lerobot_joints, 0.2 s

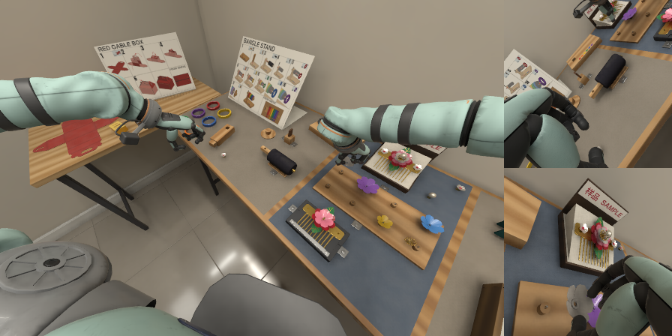R joints 108 33 -106 80 -133 108 -77, 578 -130 881, 0 -1 -100, 37 -93 1, 15, tips 14 20 91, 14 58 92, 5 37 58. L joints 47 113 -39 126 127 -47 1, 421 317 992, 0 -1 -100, -76 65 0, 15, tips 14 -20 90, 14 -58 92, 5 -37 62. Torso joints 202. Base. Camera 163 29 1316, 57 24 -79, 32 -94 -6
{"right_j1.pos": 108.5, "right_j2.pos": 33.1, "right_j3.pos": -106.4, "right_j4.pos": 80.4, "right_j5.pos": -133.5, "right_j6.pos": 108.4, "right_j7.pos": -76.8, "right_grip.pos": 18, "right_thumb_x.pos": 14.3, "right_thumb_y.pos": 19.8, "right_thumb_z.pos": 90.6, "right_index_x.pos": 14.1, "right_index_y.pos": 57.9, "right_index_z.pos": 91.9, "right_middle_x.pos": 5.2, "right_middle_y.pos": 36.7, "right_middle_z.pos": 57.8, "left_j1.pos": 47.4, "left_j2.pos": 113.4, "left_j3.pos": -38.9, "left_j4.pos": 126.1, "left_j5.pos": 126.8, "left_j6.pos": -46.7, "left_j7.pos": 1.1, "left_grip.pos": 18, "left_thumb_x.pos": 13.6, "left_thumb_y.pos": -20.2, "left_thumb_z.pos": 90.2, "left_index_x.pos": 14.0, "left_index_y.pos": -58.1, "left_index_z.pos": 92.1, "left_middle_x.pos": 5.3, "left_middle_y.pos": -36.9, "left_middle_z.pos": 62.4, "t1.pos": 201.9, "forward.pos": 0.0, "left.pos": 0.0, "turn_left.pos": 0.0}

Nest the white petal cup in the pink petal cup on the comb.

{"right_j1.pos": 110.8, "right_j2.pos": 35.1, "right_j3.pos": -106.4, "right_j4.pos": 91.6, "right_j5.pos": -133.5, "right_j6.pos": 110.9, "right_j7.pos": -71.9, "right_grip.pos": 14, "right_thumb_x.pos": 14.2, "right_thumb_y.pos": 21.8, "right_thumb_z.pos": 89.6, "right_index_x.pos": 15.1, "right_index_y.pos": 54.4, "right_index_z.pos": 90.9, "right_middle_x.pos": 5.2, "right_middle_y.pos": 36.7, "right_middle_z.pos": 57.7, "left_j1.pos": 47.4, "left_j2.pos": 113.4, "left_j3.pos": -38.9, "left_j4.pos": 126.1, "left_j5.pos": 126.8, "left_j6.pos": -46.7, "left_j7.pos": 1.1, "left_grip.pos": 19, "left_thumb_x.pos": 13.6, "left_thumb_y.pos": -20.3, "left_thumb_z.pos": 90.1, "left_index_x.pos": 13.9, "left_index_y.pos": -58.1, "left_index_z.pos": 92.1, "left_middle_x.pos": 5.3, "left_middle_y.pos": -36.9, "left_middle_z.pos": 61.8, "t1.pos": 201.9, "forward.pos": 0.0, "left.pos": 0.0, "turn_left.pos": 0.0}
